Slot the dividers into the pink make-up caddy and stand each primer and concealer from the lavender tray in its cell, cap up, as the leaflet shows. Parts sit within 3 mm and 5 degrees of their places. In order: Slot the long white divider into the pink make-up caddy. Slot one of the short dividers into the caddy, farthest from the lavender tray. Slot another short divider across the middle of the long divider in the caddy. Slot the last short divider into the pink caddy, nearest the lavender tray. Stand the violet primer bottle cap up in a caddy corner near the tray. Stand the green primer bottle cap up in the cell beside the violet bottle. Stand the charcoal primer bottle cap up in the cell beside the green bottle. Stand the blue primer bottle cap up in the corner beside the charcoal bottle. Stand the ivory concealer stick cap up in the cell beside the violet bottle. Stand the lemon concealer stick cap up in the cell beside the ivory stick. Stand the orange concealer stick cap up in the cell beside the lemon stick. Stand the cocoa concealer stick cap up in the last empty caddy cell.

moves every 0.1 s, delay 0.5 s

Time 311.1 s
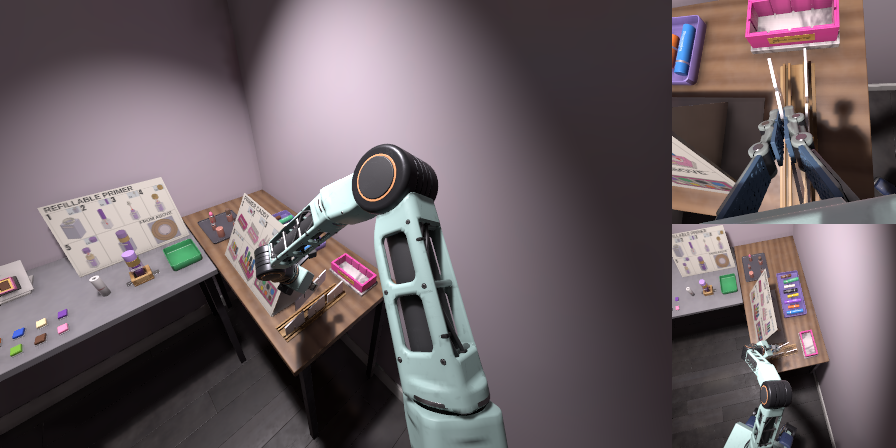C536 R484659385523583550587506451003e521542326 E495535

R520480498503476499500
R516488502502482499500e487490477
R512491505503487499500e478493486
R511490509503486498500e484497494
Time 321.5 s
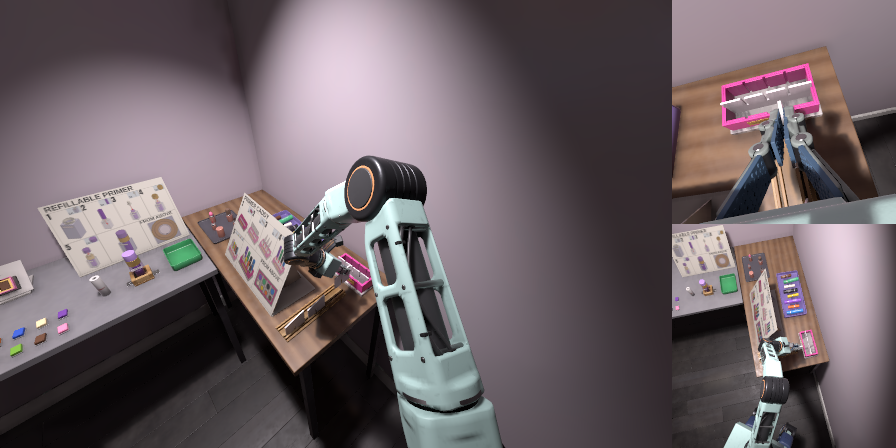C536 R513660405549573547569500428003e518546329 E495535

R503512503501500500500
R499507500
hold
hold
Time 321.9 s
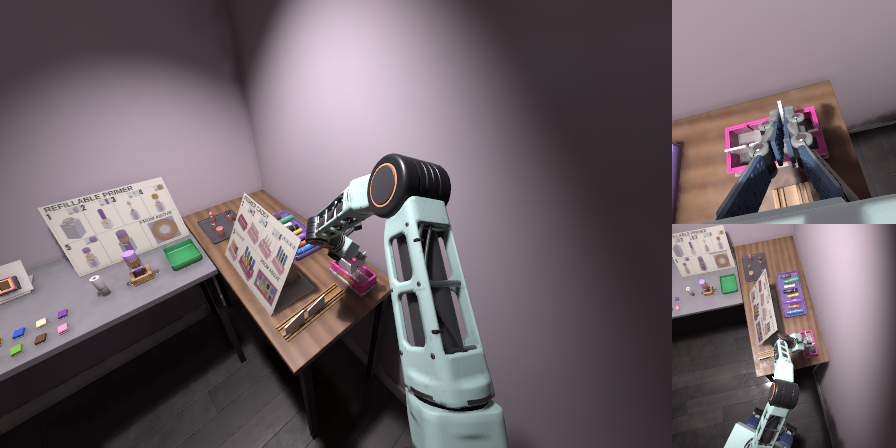C536 R526656416551573546567499426003e527546330 E495535

R502501501498500502500
R503503502496501503500
R503506502496501503500
R501509501498500503500
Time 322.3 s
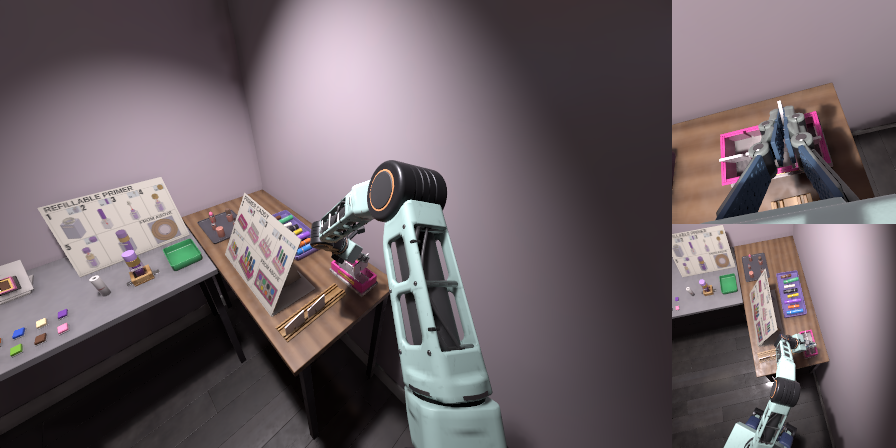C536 R528660417551572546567499426003e527549332 E495535

R500508500
R500505500
R500504500499500500500
R500503500
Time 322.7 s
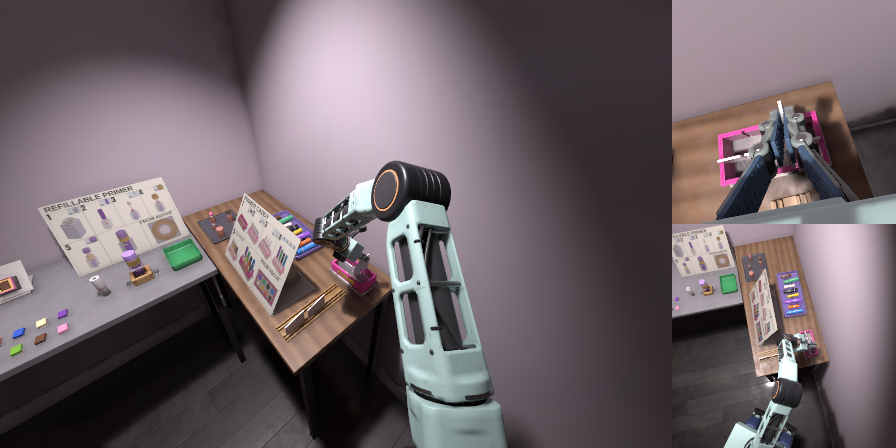C536 R529661418550575543567498425003e529550332 E495535

R501503500
R501502500
R500503500501500498500
R499503499502500497500
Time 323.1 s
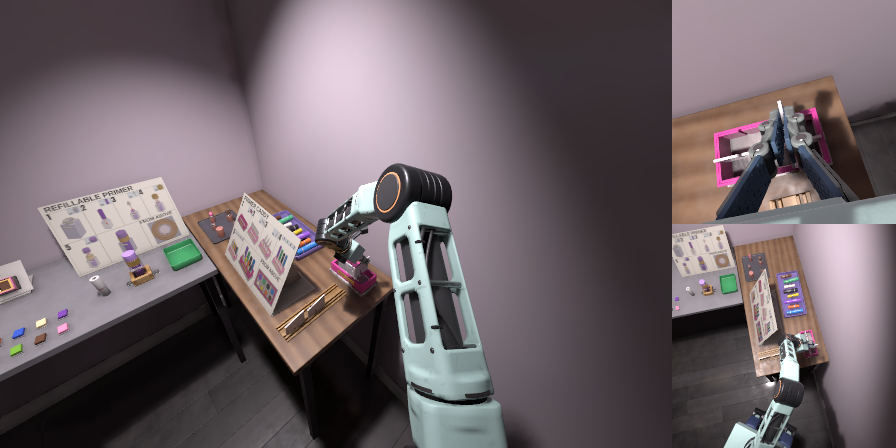C536 R529664418548577542567499426003e530551333 E495535

R499505498503500497500
R499506498502500497500
R499508498501500498500
R500509499
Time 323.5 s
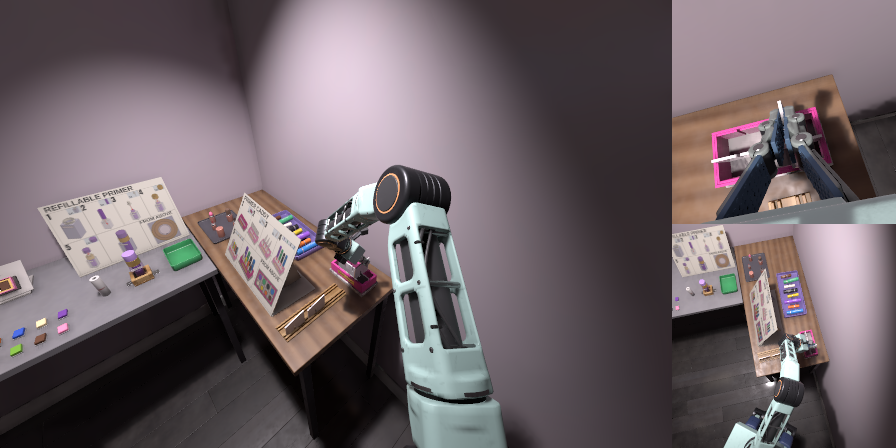C536 R530665418548577542567499426003e530552334 E495535

R501511499
R501511499
R501511499
R501508499
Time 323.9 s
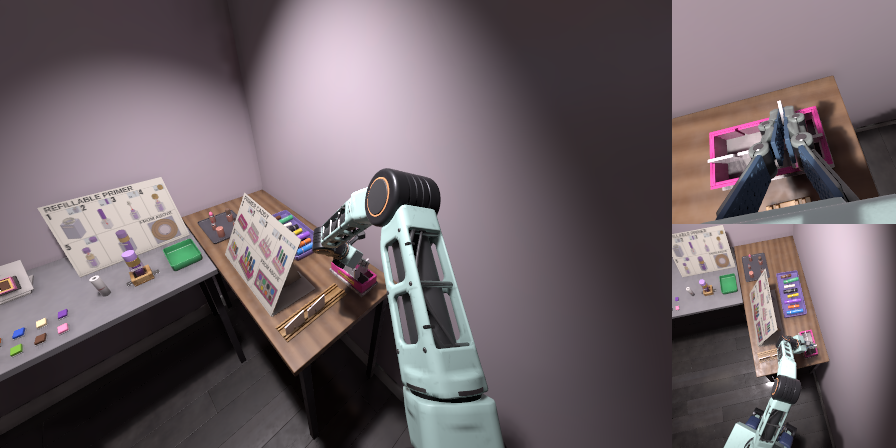C536 R529667418551573545567499426003e527553335 E495535

R501507499
R501505499
hold
hold
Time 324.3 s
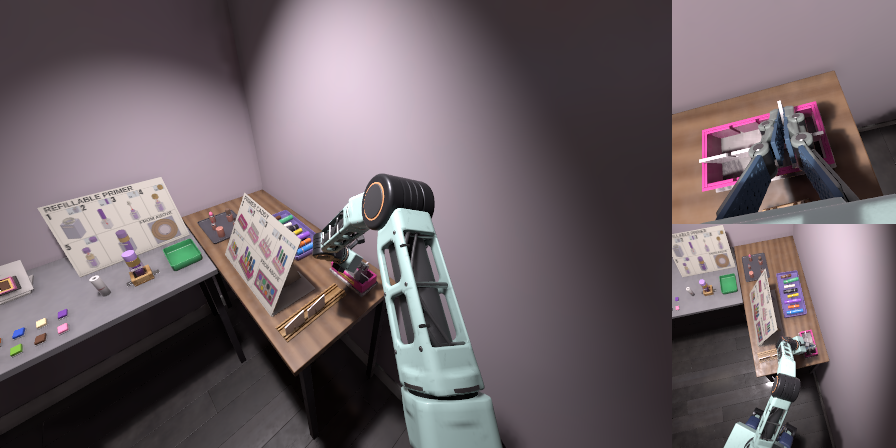C536 R529672418551573545567499426003e525556336 E495535

R500501499499500500514
hold
hold
hold
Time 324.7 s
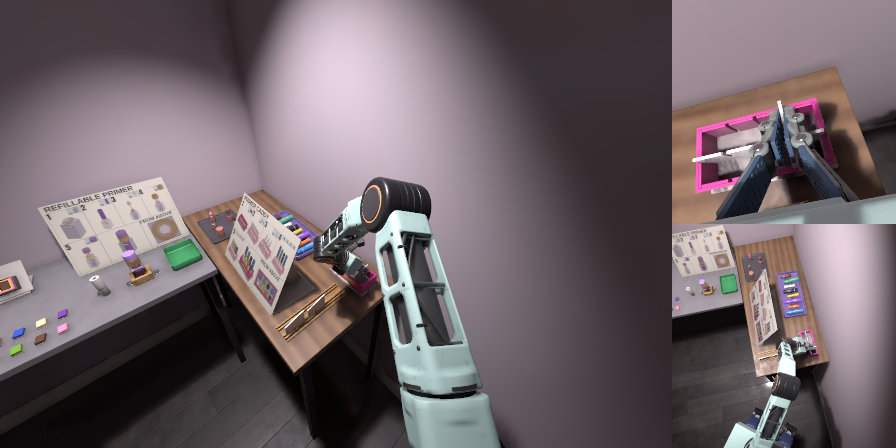C536 R529674418551573545567499426003e525558337 E495535

R500500500
hold
hold
R499490499
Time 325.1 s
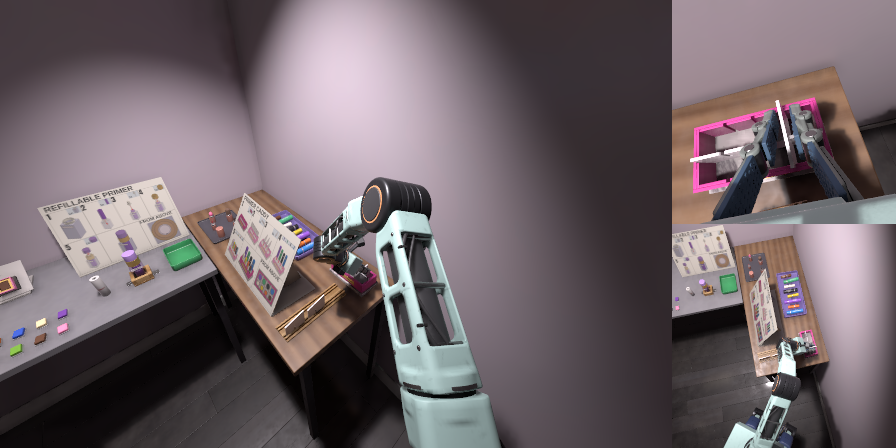C536 R529675417551573545567498426020e525558337 E495535

R496480497e503487494
R490470492e503480489
R484467486
R474470477499500502500
R465477470498499502500
R459484465497499502500
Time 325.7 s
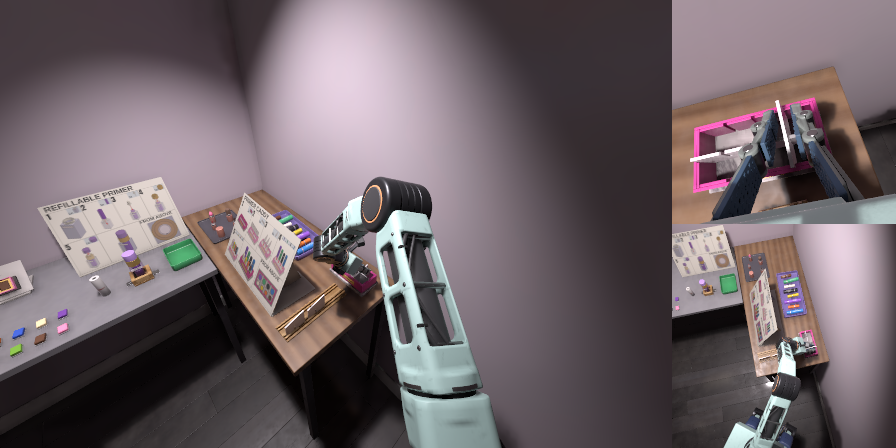C536 R529673417551573545567498426020e525557336 E495535

R457489463497499502500
R458495464498499502500
R457499463498500503500e486495493
R460504466497500503500
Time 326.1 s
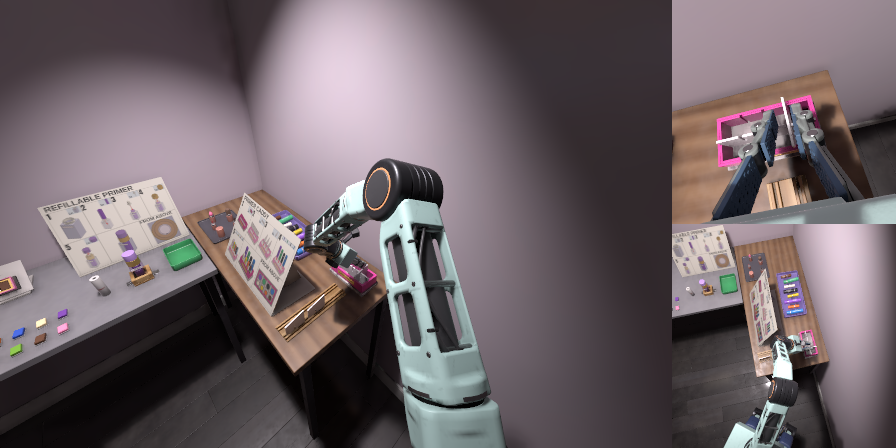C536 R522660411550574545567499426020e525547330 E495535

R465509470497499502500
R474516478498499502500
R482520485498500502500
R492519493
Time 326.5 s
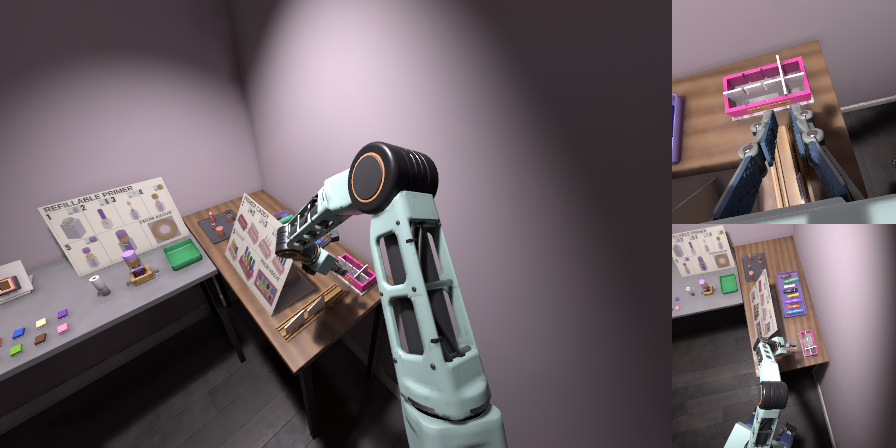C536 R503655395546577544569500428020e518539324 E495535

R499515499
R501508501
hold
R500500500
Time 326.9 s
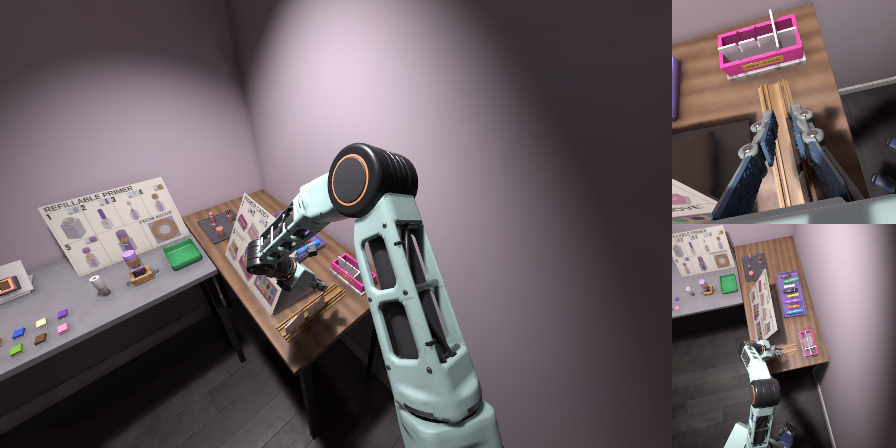C536 R488658383543580542570500429020e512540323 E495535

hold
R500501501
R501507502
R503514503
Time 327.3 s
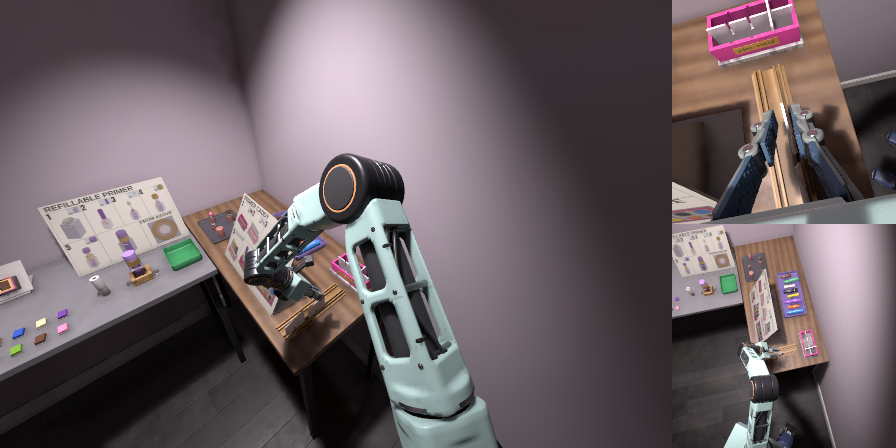C536 R486665381542581541570500428020e509544325 E495535

R503518504
R503518503
R503517502
R502516502e500511508
R501510501
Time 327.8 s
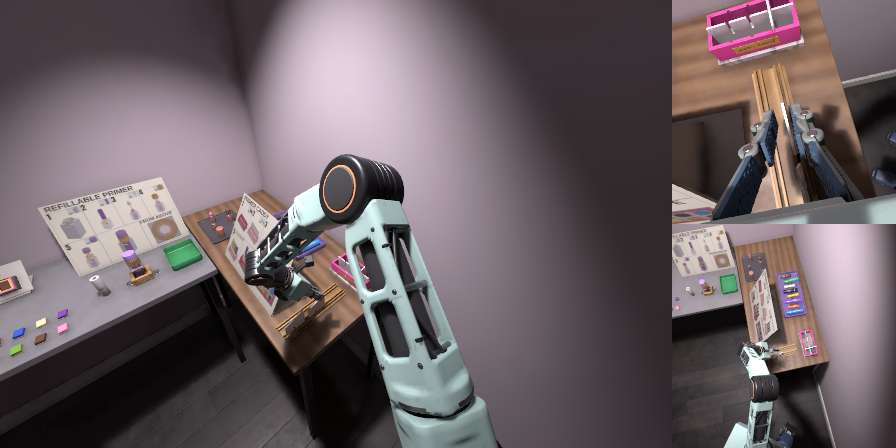C536 R486666382542581541570500428020e509545326 E495535

hold
hold
hold
hold
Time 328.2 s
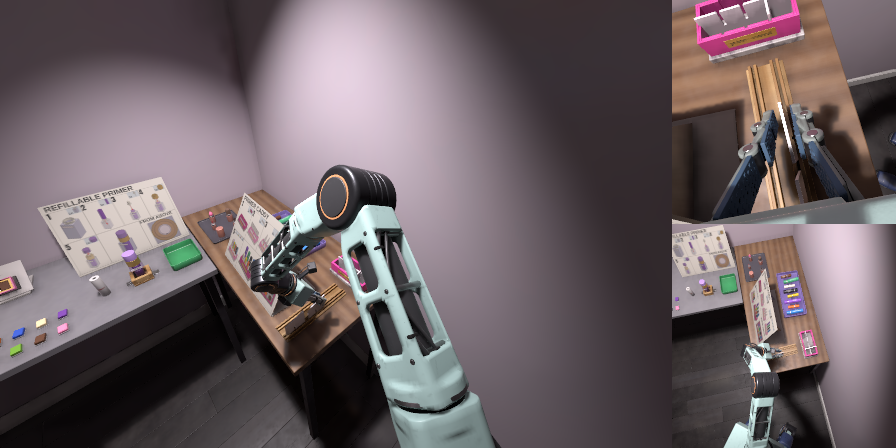C536 R488674383542581541570500428020e508550329 E495535

R500500500500500500480
hold
hold
hold
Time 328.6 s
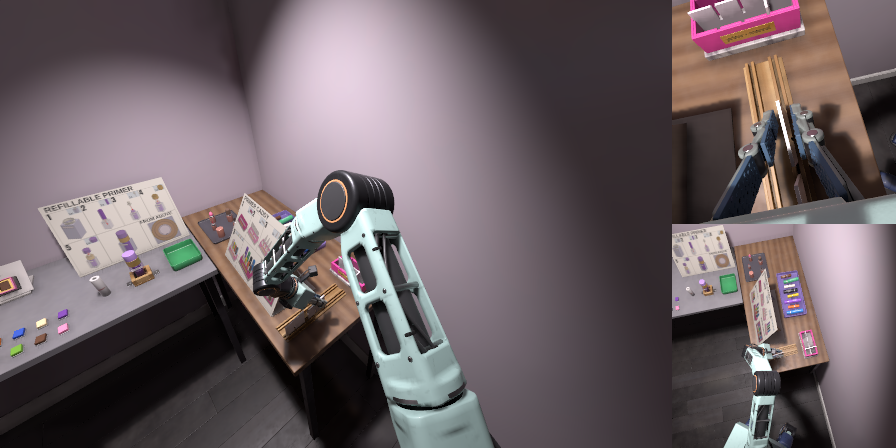C536 R488677383542581541570500428020e508552330 E495535

hold
hold
hold
hold
R500491500
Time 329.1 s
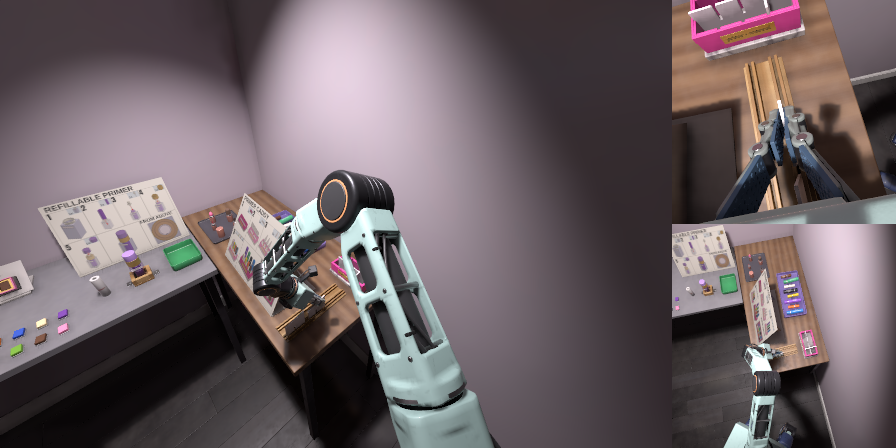C536 R488677383542581541570500428003e508552330 E495535

R501480499
R509471494
R520468489
R532467488
R541470493500501499500
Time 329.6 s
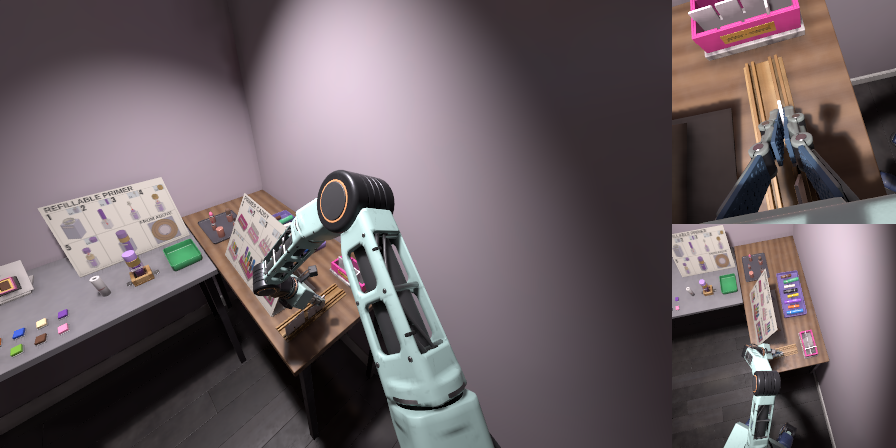C536 R488677383542581541570500428003e508552330 E495535

R542476510500502499500
R538481529499502499500
R531487544e521505507
R524493550500501499500e516514515
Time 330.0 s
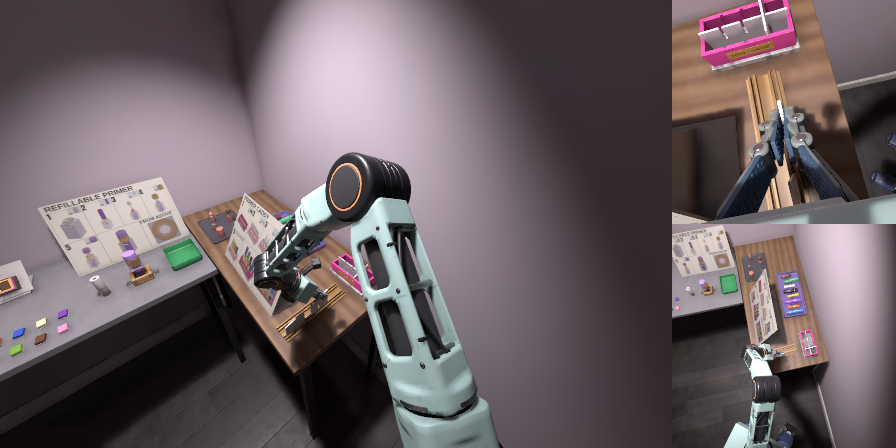C536 R492665380542581541570500429003e513542324 E495535

R518497554e510520519
R513500554e506523521
R511503551502500500500
R509505546502500500500
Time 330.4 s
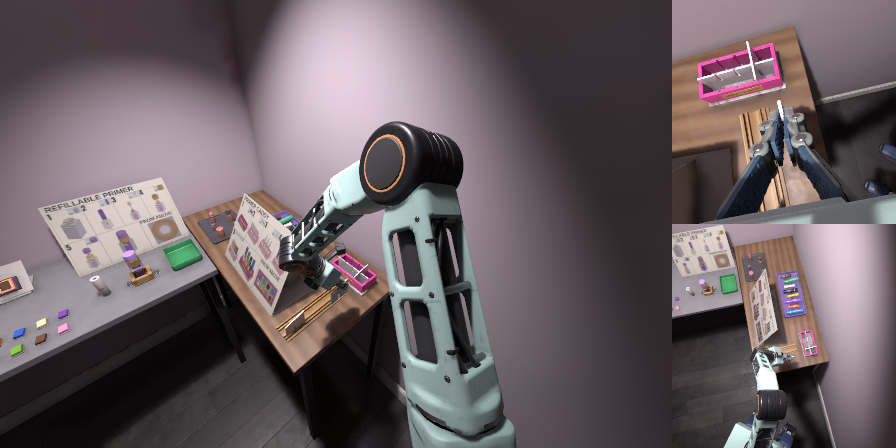C536 R510654384543581540569500427003e524532318 E495535

R506509538
R503513528501500500500
R501514516
R499513506
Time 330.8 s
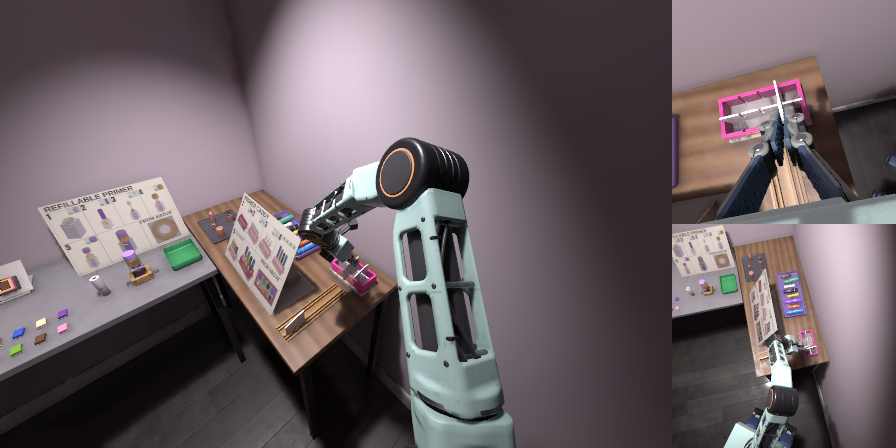C536 R518652407544581538568498426003e529541326 E495535

R499508501
hold
hold
hold
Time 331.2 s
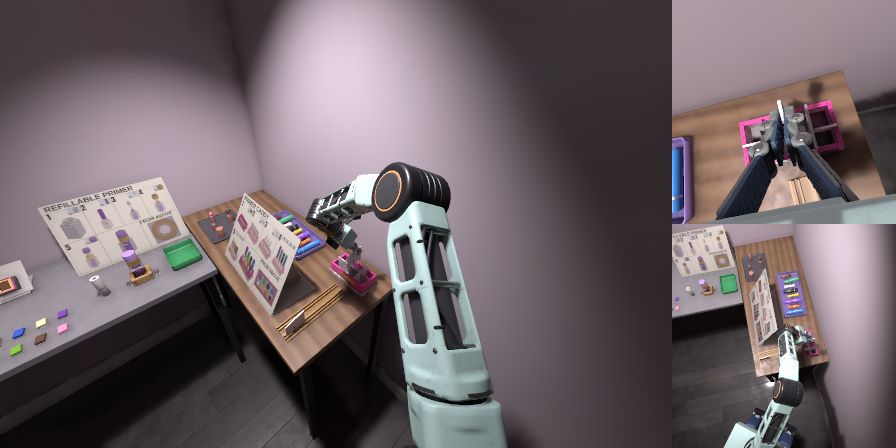C536 R522656423545581538567498426003e529552334 E495535

R500501499499500501500
R501503498497500502500
R501507499497500503500
R501509501497500503500
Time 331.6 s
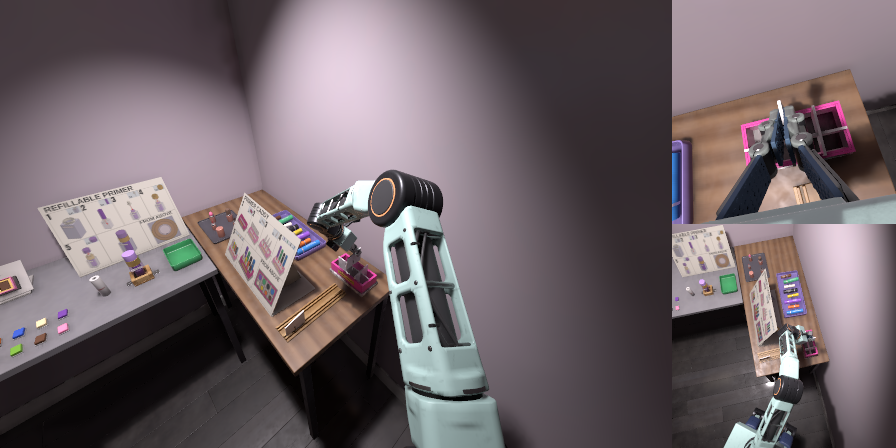C536 R522660425545581539567499426003e528555335 E495535

R501508501
R501505500
R500503500
R500503500
R501503500
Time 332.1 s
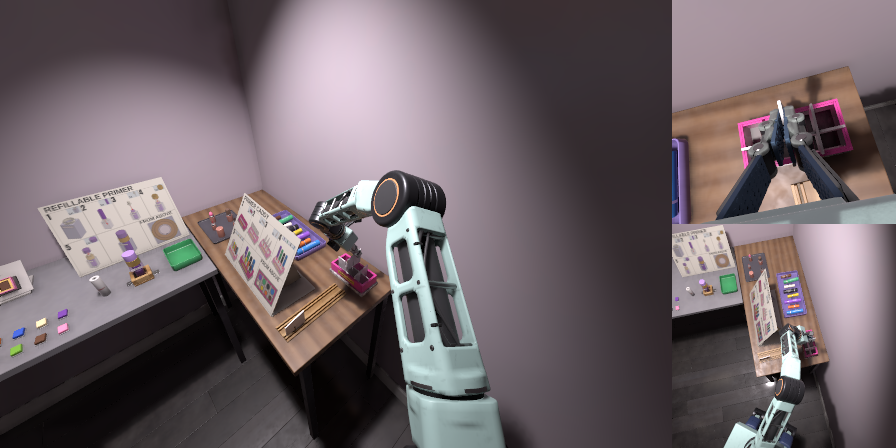C536 R522661425542583536567498426003e530555336 E495535

R501503500
R501503500501500498500
R500504499502500497500
R498505498502500497500
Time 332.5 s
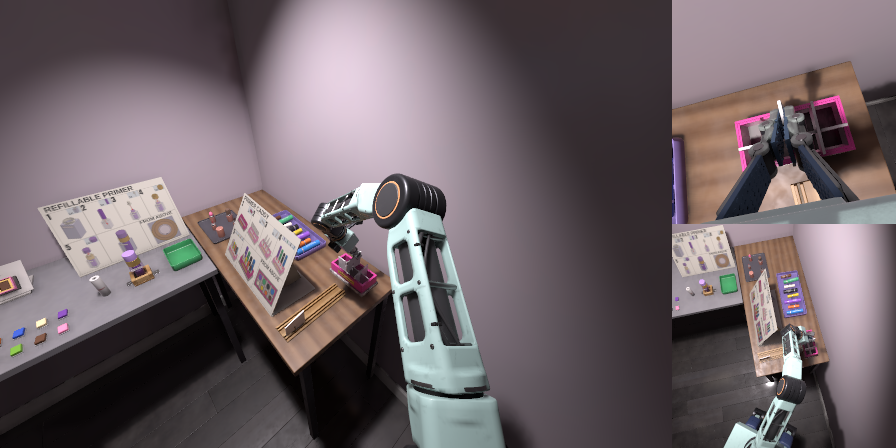C536 R522664425541584535567498426003e530557337 E495535

R498505497502500497500
R498509498
R499511498
R499511498
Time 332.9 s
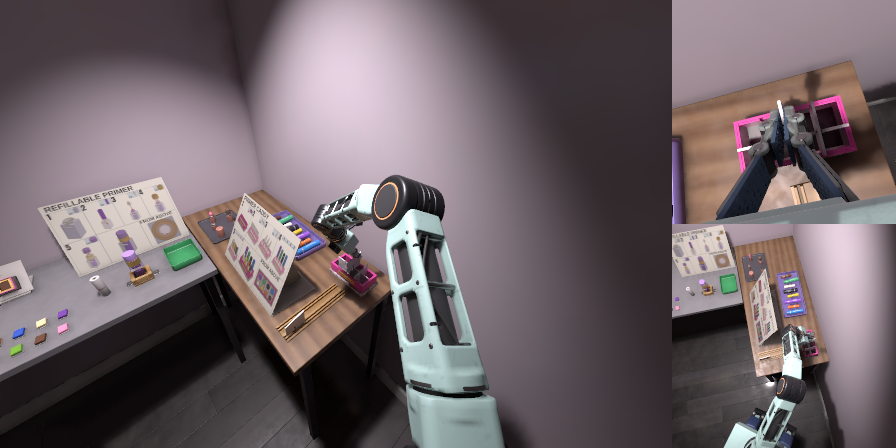C536 R523665425542583536567498426003e530558337 E495535

R500512498e503508504
R500511498
R499509498
R499507498
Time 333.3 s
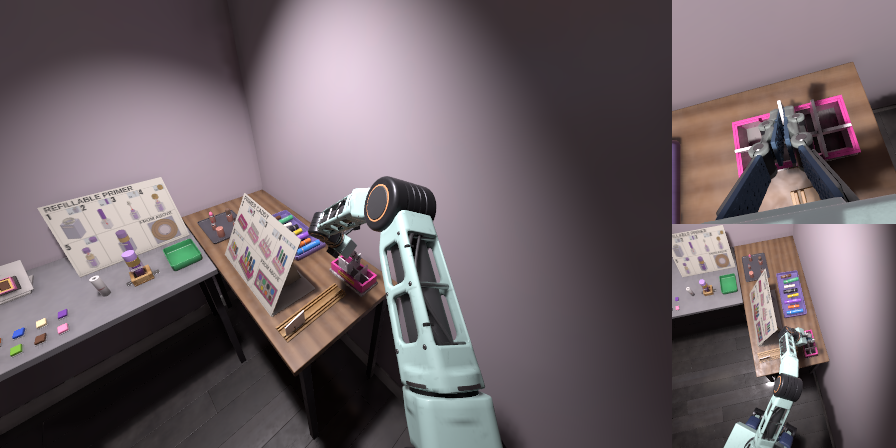C536 R522667425545580540567499426003e527558337 E495535

R499506498
hold
hold
hold
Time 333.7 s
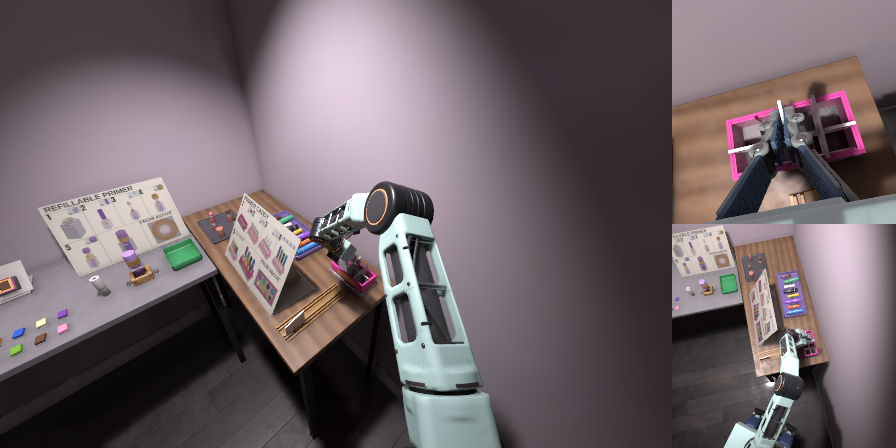C536 R522672425545580540567499426003e527561339 E495535

R499501498499500500514
hold
hold
R500500500
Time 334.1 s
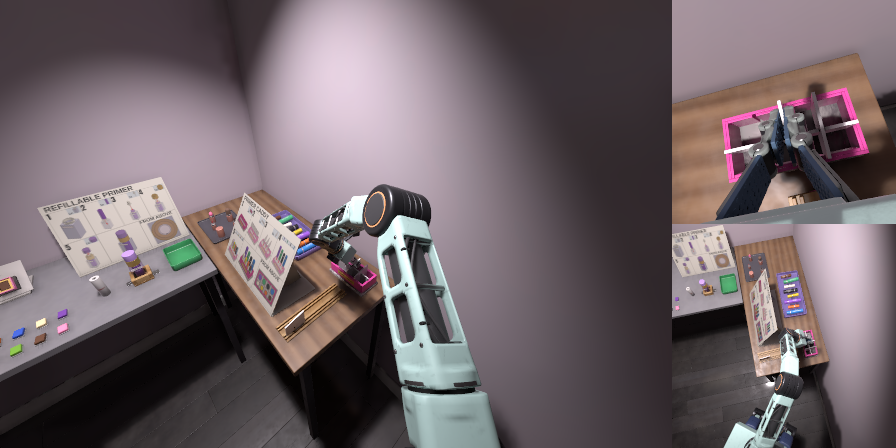C536 R522674425545580539567498426003e527563339 E495535

hold
hold
R499489499
R497478496
